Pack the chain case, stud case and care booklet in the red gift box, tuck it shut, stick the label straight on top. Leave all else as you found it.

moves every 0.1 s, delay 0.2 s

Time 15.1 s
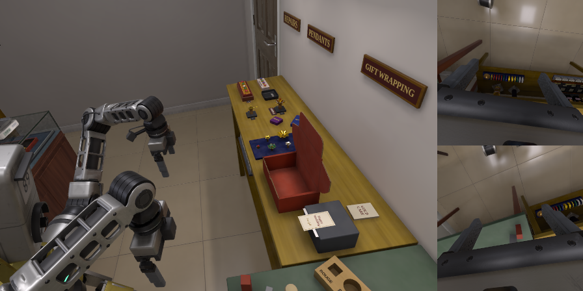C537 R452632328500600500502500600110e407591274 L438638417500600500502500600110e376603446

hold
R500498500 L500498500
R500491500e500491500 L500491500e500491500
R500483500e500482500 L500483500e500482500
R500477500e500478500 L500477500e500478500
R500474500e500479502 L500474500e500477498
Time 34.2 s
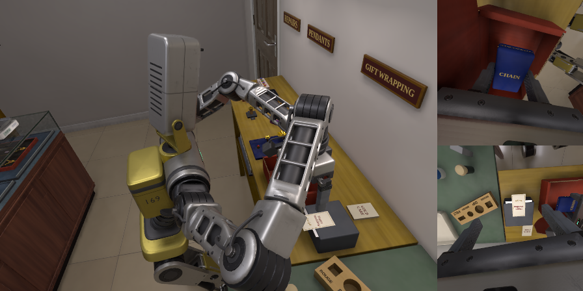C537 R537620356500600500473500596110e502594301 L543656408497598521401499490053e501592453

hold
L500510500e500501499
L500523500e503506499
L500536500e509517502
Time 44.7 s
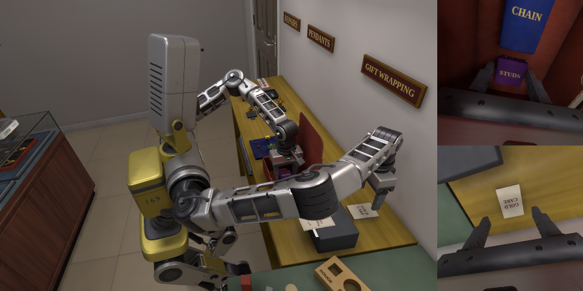C537 R593664382500600500494500600076e535604339 L541680428500600500401500489058e504602486

R499511500 L500490500
R499522501 L500479500
R499532501 L501467501
R499535501 L500459500
R500529501 L500460500
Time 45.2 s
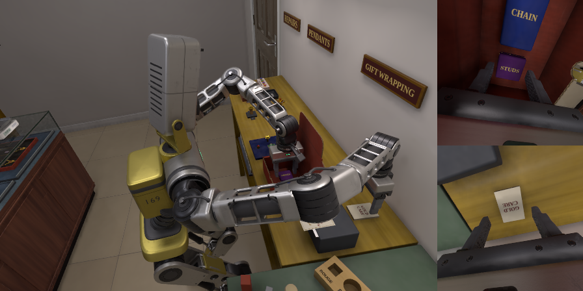C537 R593670382499600500494500600076e536606339 L541674428500600500401500489058e503600486

R500519500 L500466500
R500509500 L500479500
R500503500 L500492500
L500498500
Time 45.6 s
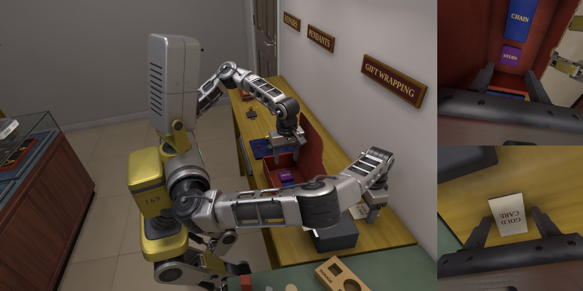C537 R592681383499600499494500600076e538611339 L541658429500600500401500489058e499594486

hold
hold
R500499500500501500469
hold
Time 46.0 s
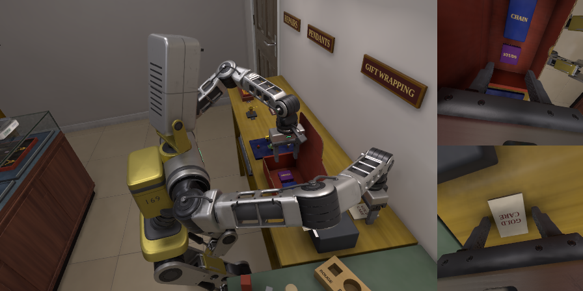C537 R592682383500600500494500600076e538611339 L541657428500600500401500489058e499593486

R500500500
hold
hold
hold
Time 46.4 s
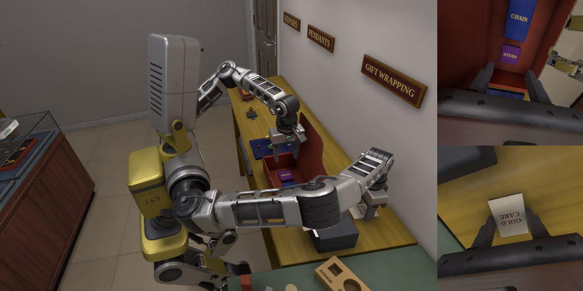C537 R592682383499600500495500600054e538611339 L541657429500600500401500489058e499593486

R500493500 L498496507499501499497e494495507
R500484500 L496492515498501498500
R500472500 L493485526496500496500
R500464499500501500500 L491479535495500495500
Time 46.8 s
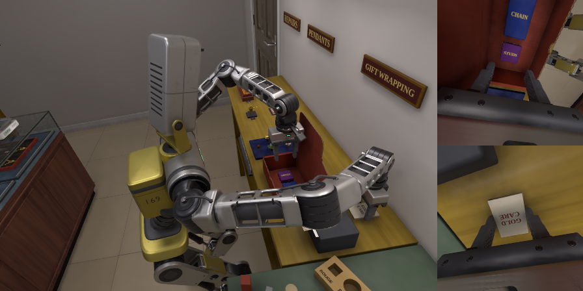C537 R592680383499600500495500600054e537611339 L540656431501600499401500490055e498592487

R501458495500504500500 L489475541494501495500
R501458489500508500500 L488475544494501495500
R500466480500513500500 L488475545494500495500e461503539
R497475474500517500500 L489474544494500495500e460505535
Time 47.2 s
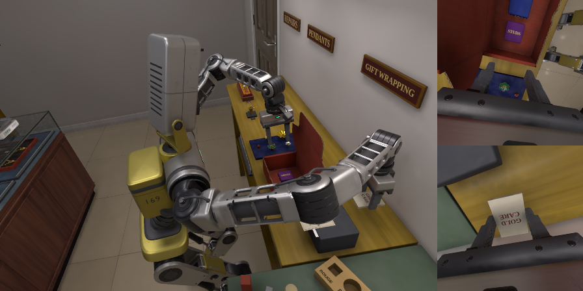C537 R593664381500600500499500600054e536605338 L537647446508599491401507490055e487590504

R486486474500519500500 L489474543494501495500e462508531
R475494478500520500500 L489476542494501495500e464510526
R463498485500519500500 L490480536495500496500
R454500491500519501500 L493484528497500497500
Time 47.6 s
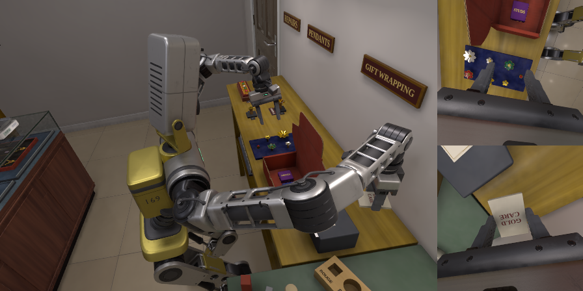C537 R588654371500600500525500597054e531600330 L532636466516597481401514490055e471593520

R451501494500519501500 L497490516498500498500
R450500494500520501500e480507468 L499496507
R451500493500520501500e481509470
R452500494500519501500e481506475
